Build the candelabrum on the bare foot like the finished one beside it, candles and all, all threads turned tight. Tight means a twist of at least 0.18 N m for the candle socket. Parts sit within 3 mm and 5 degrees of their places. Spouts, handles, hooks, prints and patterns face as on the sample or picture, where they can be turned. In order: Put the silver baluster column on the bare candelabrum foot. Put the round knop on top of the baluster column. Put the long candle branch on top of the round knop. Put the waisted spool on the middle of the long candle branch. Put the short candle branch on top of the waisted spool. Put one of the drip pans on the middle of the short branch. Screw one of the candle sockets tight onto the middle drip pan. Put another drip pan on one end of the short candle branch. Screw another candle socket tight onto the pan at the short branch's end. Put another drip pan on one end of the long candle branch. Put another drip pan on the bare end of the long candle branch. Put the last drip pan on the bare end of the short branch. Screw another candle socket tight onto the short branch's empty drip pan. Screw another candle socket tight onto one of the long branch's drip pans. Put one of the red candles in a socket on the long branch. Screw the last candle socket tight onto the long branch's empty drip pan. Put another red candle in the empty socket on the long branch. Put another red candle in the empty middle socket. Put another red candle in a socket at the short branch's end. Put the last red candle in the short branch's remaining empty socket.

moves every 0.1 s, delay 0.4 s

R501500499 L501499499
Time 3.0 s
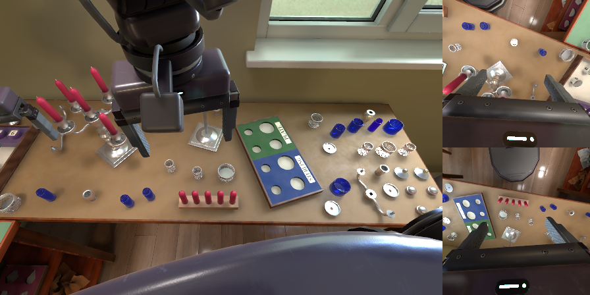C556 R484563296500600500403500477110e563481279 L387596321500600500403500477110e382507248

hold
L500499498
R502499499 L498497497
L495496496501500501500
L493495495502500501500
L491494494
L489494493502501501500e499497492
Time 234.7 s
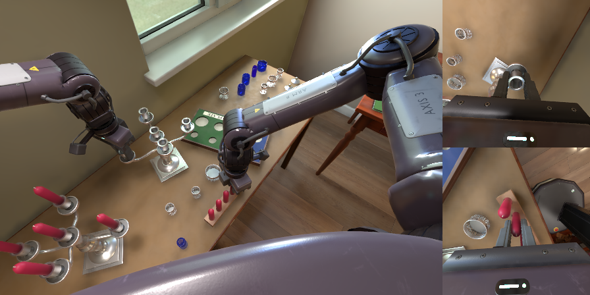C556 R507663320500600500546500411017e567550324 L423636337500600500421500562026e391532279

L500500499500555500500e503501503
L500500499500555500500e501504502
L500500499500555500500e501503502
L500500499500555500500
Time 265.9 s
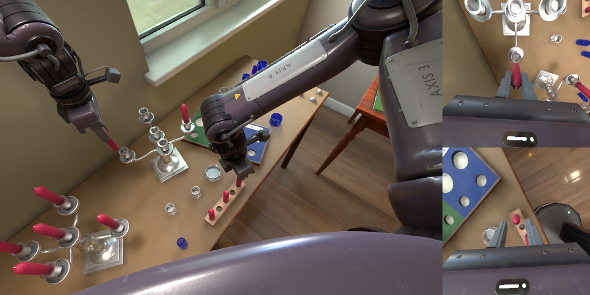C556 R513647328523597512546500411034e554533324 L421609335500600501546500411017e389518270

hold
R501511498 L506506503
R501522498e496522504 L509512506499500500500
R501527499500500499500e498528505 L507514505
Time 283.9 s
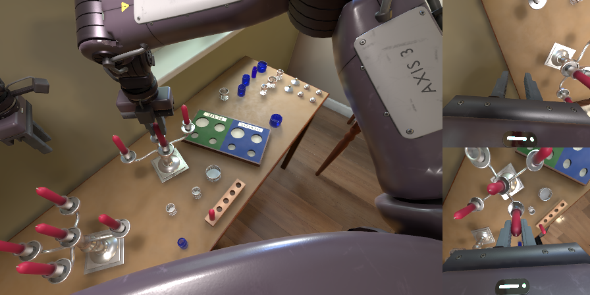C556 R456609337500600501600500509017e525518315 L385610328500600500546500411030e379521257

hold
hold
R502503499
R502500499
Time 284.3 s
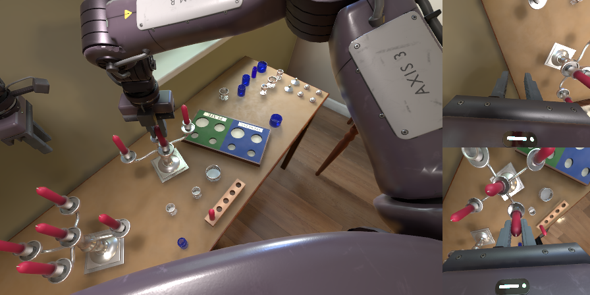C556 R456611337500600500600500509017e525519315 L385611329500600500546500411030e379521257

R502499499
hold
hold
hold
R502499498
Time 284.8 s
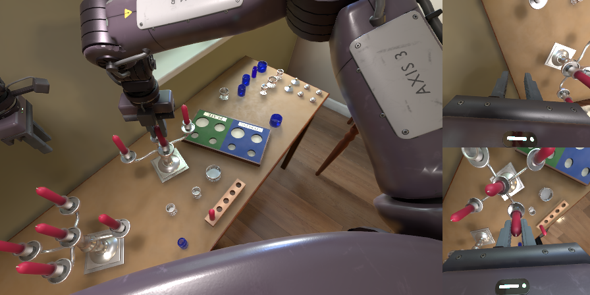C556 R456610336500600500600500509017e526519315 L385611328500600500546499411030e379521257

R502498498
hold
hold
R502498498500500500513
hold
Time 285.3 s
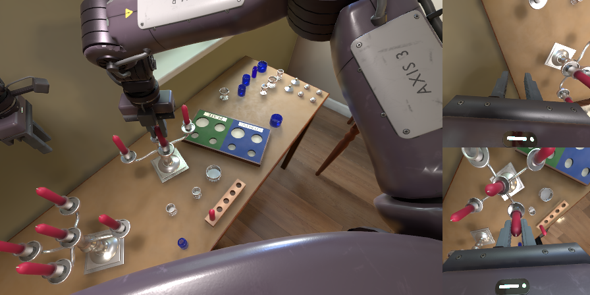C556 R456610336500600500600500509017e526519315 L385611328500600500546499411030e379521256

hold
hold
hold
hold
R502493499
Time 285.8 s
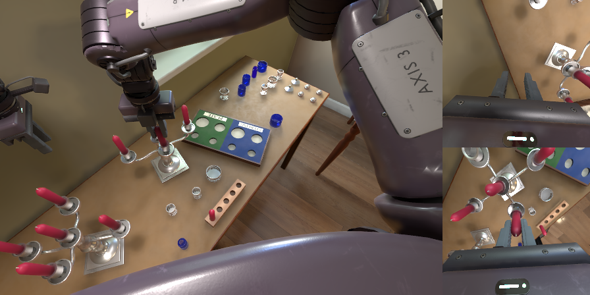C556 R456610336500600500600500509025e526518314 L385611328500600500546499411030e379521256

R502481499
R505471495501500500504
R511467489502500500500e511479492
R521476478503500501500e521475492
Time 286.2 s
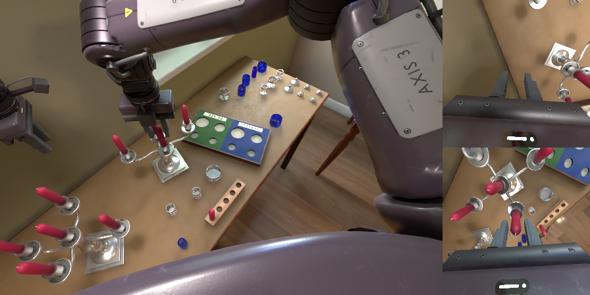C556 R456610336500600500600500509030e526518314 L385611328500600500546499411030e379521256

R532494465504500501500e532482498
R538513459505500500500e533495504
R537525461505500500500e525504507
R533535465505500500500
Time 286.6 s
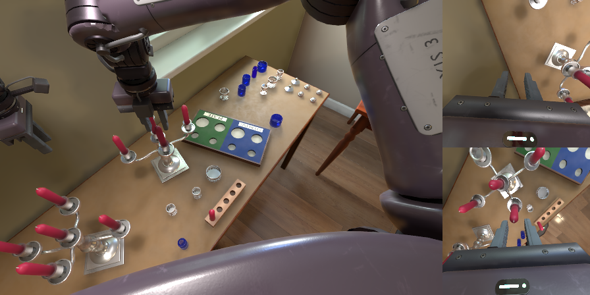C556 R459598333500600502600500509034e533509311 L385611328500600500546499411030e379521256

R529542468505500501500
R525547472505500501500
R522551476506500500500
R519553479506500500500
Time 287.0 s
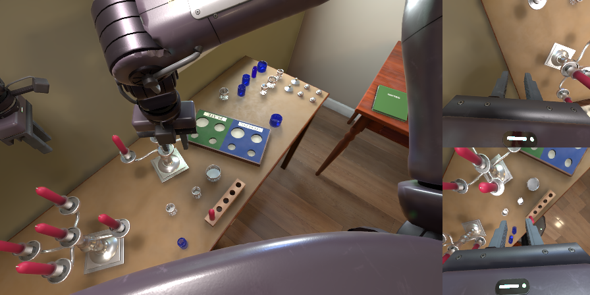C556 R474605317499599510600500509034e544509314 L385610329500600500546500411030e378521257

R517554482505500501500
R514549486505500501500
R511541489504500501500
R507527493503500500500
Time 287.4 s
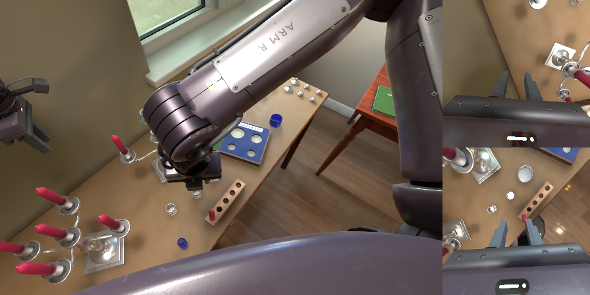C556 R484627305498598519600500509034e539519319 L385611328500600500546499411030e379521257

R504511497
hold
hold
hold
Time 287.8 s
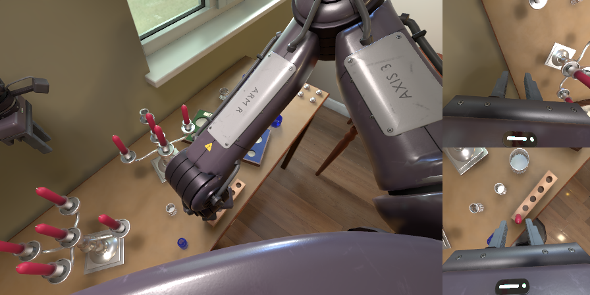C556 R490647299498597525600500509034e530532321 L385611328500600500546499411030e379521257

hold
R500500500
R499500500
hold
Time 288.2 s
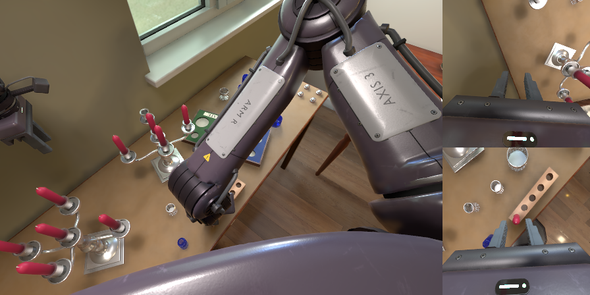C556 R490648299498597526600500509034e530533321 L385610328500600500546500411030e379521257

hold
hold
R502510499
R502521499
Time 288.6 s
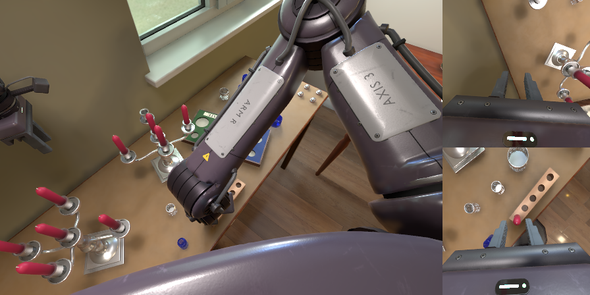C556 R489648300498597526600500509034e530533321 L385611328500600500546499411030e379521257

R502526499
R502526499
R501522499
R501515499
R501507499
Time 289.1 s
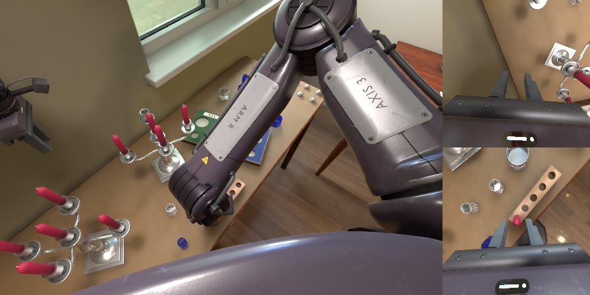C556 R489654300498597526600500509034e528539322 L385611328500600500546500411030e379521257

hold
hold
R502499499500500501492
hold
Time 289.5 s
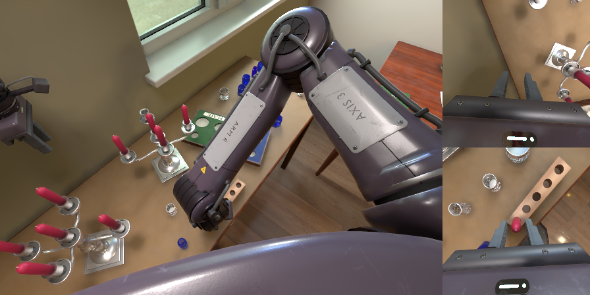C556 R490663299498597526600500509034e526544322 L385611328500600500546499411030e379521257

hold
hold
R500500500500500500492
hold
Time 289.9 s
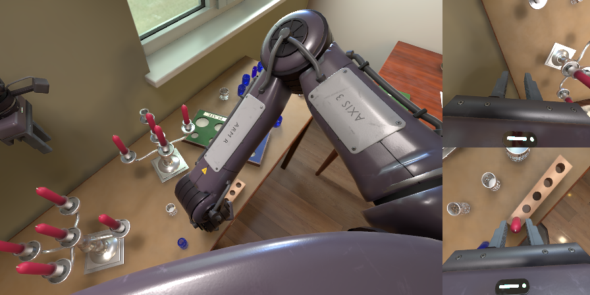C556 R490663299497597526600501509034e527544322 L385611328500600500546499411030e379521257

R501499499500500500492
hold
hold
hold
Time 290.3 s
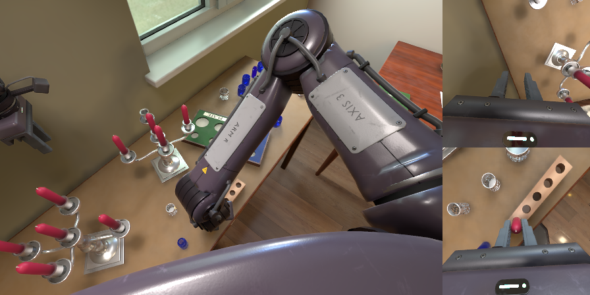C556 R490663300497597526600500509020e527544322 L385611328500600500546499411030e379521257

R501490499500500500491
R501480500500500500491
R502474505500498500491e510476500
R503470511500495500500
R505462521500490500500
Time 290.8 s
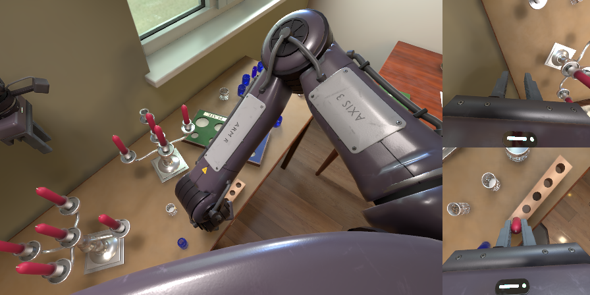C556 R490663299497597526600500509017e527543322 L385611328500600500546499411030e379521257

R505456529500487500500
R503453534500485500500
R499452536500485500500e542464489
R495452537500485500500e536469486
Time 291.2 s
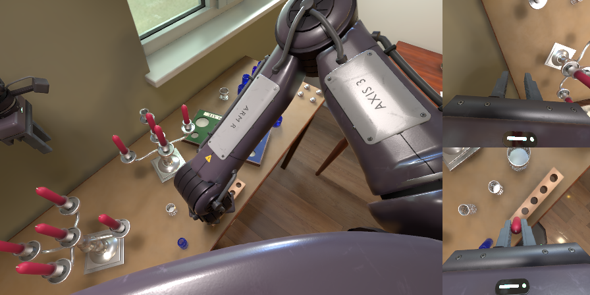C556 R491650303496597525599500514017e536530322 L385610328500600500546499411030e379521257

R492454538500485500500e529476486
R488456539500484500500e521481487
R485457540500484500500e510485489
R481460540500485500500e499488493
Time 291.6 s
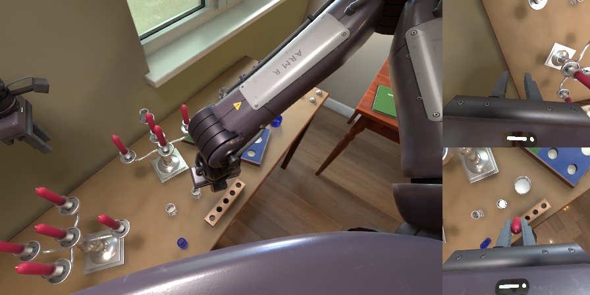C556 R490630319490597524593500536017e554514317 L385611328500600500546499411030e378521256

R476463540501485500500e488491496
R470467539501484500500e477494498
R464471538500484501500e468498500
R458479535500485501500
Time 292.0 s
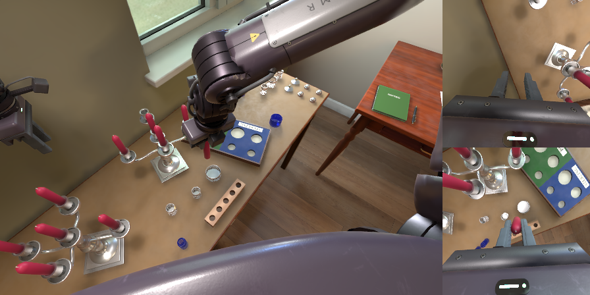C556 R484610337485597521582500557017e560506312 L385610328500600500546499411030e379521257

R453487531501485500500
R449496525501485500500
R449503518501486501500
R457508510501488501500
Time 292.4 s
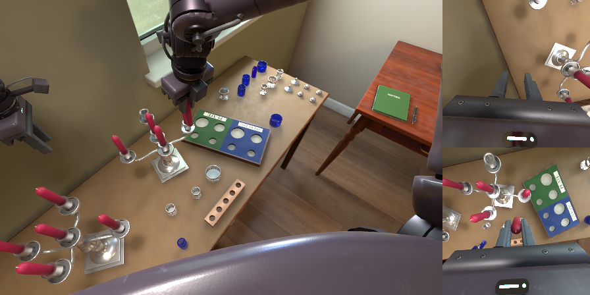C556 R470597354480597516566501575017e547505311 L385611328500600500546500411030e379521256

R469509505501491501500
R485506501
R498502499
hold
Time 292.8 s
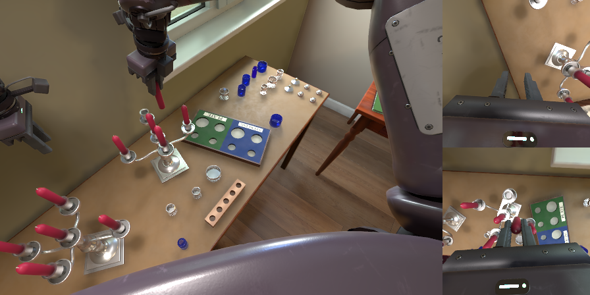C556 R448596364478597512548501588017e525513311 L385611328500600500546499411030e379521256

R503500499500500500500
hold
R500500499
R493505502e485516500
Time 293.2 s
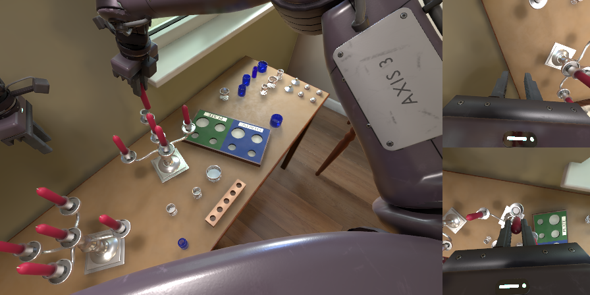C556 R441598365476597511543500590017e521516310 L385611328500600500546500411030e379521256

R487510505e476525499
R489513503e479523499
R496512501501500500500
R501511499
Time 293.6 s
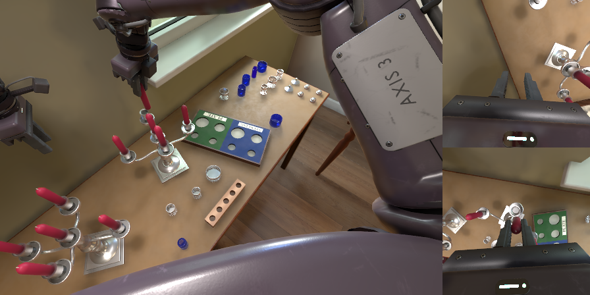C556 R441599366476597511543500590017e518518310 L385611328500600500546499411030e379521256

R503511499
R503512499
R503513499
R503514499e492515501
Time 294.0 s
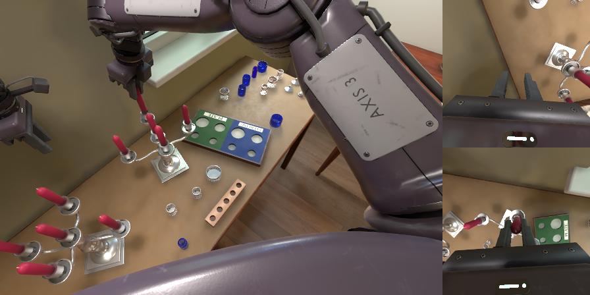C556 R436605367477597511543500590017e514524311 L385611328500600500546499411030e379521256

R502514499e493518502
R503511499e494513501
R503507499e495506499
hold
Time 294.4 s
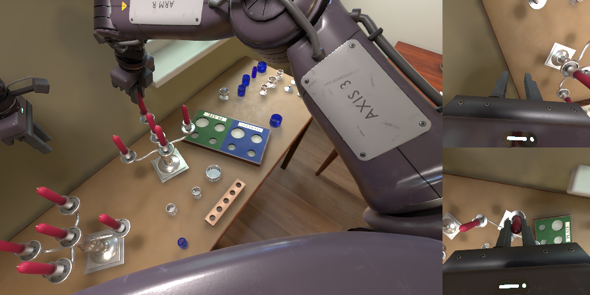C556 R436608368476596511543500590017e513527313 L385610329500600500546500411030e379521257

hold
R503503499
R503500499
R503499499
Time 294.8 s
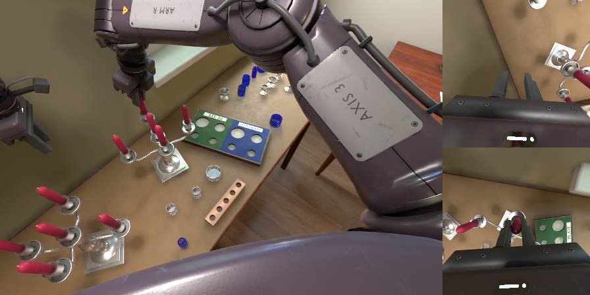C556 R436610368476596511543500590017e513528313 L385611329500600500546500411030e379521257

hold
hold
R503499499501500499513
hold
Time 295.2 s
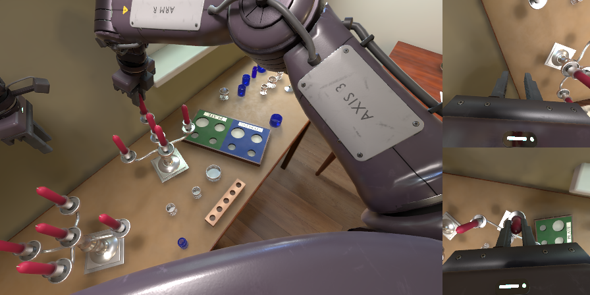C556 R436610368476597511543500591017e514528312 L385611329500600500546499411030e379521257

hold
hold
R502499498500500500500
hold
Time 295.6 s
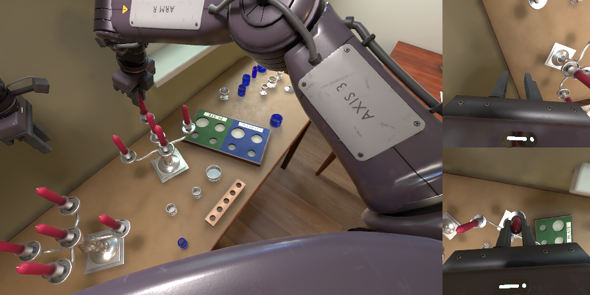C556 R436610367477597511542500591017e513527312 L385610328500600500546499411030e379521256

R502492498
R502480498
R508471500 L506495500
R518469502 L514489503501500500500
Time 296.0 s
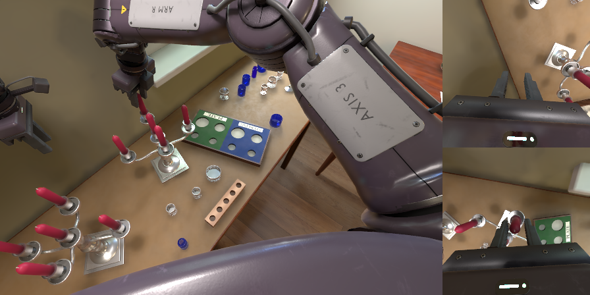C556 R436610368477597511543500591030e513527312 L385610328500600500546499411030e379521256

R534475506 L524480507
R551487511 L534471511
R561495514 L540465514500500501500
R563499514 L543463515e525478518
